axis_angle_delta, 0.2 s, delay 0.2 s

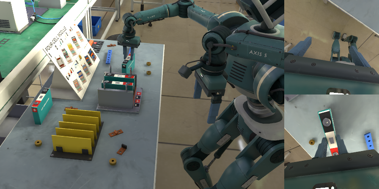R 452 -498 109, 0 0 -100, 90 -44 0, 27. L 329 256 330, 0 0 -100, 0 -100 0, 110. Base. Camera 638 881 824, -16 -81 -57, -99 17 4

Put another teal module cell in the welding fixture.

right position: 0.0 0.2 11.0; rotation: 0.26 -0.66 0.71 0.7; gripper: 0.0
left position: -0.1 0.1 0.0; rotation: -0.72 -0.69 0.07 0.1
base: 0.0 0.0 0.0
